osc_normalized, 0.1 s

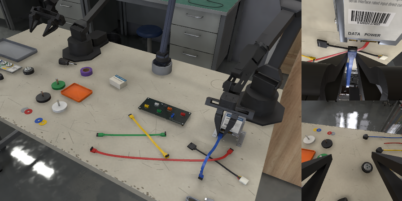R 287 -476 202, 79 4 -61, 14 -98 11, 66. L 348 396 71, 51 1 -86, -2 100 1, 13. Camera 948 469 659, -68 -38 -63, -49 87 1

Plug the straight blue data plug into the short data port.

[0.000, 0.000, 0.000, 0.000, 0.000, 0.000, -1.00, -0.006, 0.000, 0.001, 0.000, 0.000, 0.000, 0.91]
